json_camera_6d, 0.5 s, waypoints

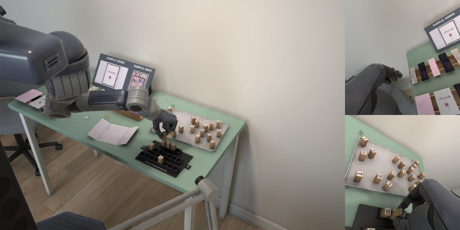R -33 72 1151, 0 82 57, 79 -35 50, 4, tips 15 32 124, 16 58 125, 6 45 63, -10 42 57, -22 42 51. L -680 -302 1274, 0 82 57, -30 54 -78, 96, tips 15 12 123, 21 -106 124, 4 -106 125, -13 -107 122, -28 -104 102. Base. Camera 801, 0 -82 -57
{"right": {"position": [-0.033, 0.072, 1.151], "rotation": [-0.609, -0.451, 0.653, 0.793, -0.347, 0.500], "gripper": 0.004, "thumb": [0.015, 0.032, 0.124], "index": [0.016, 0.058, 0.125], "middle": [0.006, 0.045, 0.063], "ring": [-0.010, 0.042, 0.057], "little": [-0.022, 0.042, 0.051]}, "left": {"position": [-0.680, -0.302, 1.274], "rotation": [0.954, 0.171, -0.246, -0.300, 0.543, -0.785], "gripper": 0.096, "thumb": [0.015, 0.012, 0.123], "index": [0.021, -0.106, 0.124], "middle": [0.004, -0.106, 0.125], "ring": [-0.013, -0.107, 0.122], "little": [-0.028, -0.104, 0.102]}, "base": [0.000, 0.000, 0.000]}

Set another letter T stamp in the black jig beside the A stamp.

{"right": {"position": [-0.027, 0.125, 1.083], "rotation": [-0.826, -0.326, 0.460, 0.563, -0.470, 0.680], "gripper": 0.000, "thumb": [0.016, 0.043, 0.121], "index": [0.018, 0.047, 0.122], "middle": [0.006, 0.045, 0.062], "ring": [-0.011, 0.042, 0.057], "little": [-0.021, 0.042, 0.051]}, "left": {"position": [-0.680, -0.302, 1.274], "rotation": [0.954, 0.171, -0.246, -0.299, 0.544, -0.784], "gripper": 0.096, "thumb": [0.015, 0.012, 0.123], "index": [0.021, -0.106, 0.124], "middle": [0.004, -0.106, 0.125], "ring": [-0.013, -0.107, 0.122], "little": [-0.028, -0.104, 0.102]}, "base": [0.000, 0.000, 0.000]}
